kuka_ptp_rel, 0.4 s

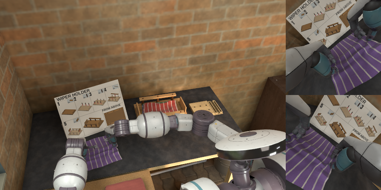R joints 118 -11 -86 70 46 -80 72, 771 390 36, 0 0 -100, 98 19 0, 16, tips 21 40 153, 30 76 154, 6 76 155. L joints 107 83 -75 98 79 -51 13, 740 573 36, 0 1 -100, -100 8 0, 16, tips 21 -40 153, 29 -76 154, 6 -76 154. Torso joints 294. Base. Camera -265 565 1261, 73 -26 -63, -35 -94 -1

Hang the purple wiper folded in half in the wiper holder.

R: PTP_REL {A1 -0.37, A2 0.00, A3 -0.18, A4 -0.08, A5 -0.31, A6 0.23, A7 0.09}
R: GRIP(15.7)
L: GRIP(15.9)
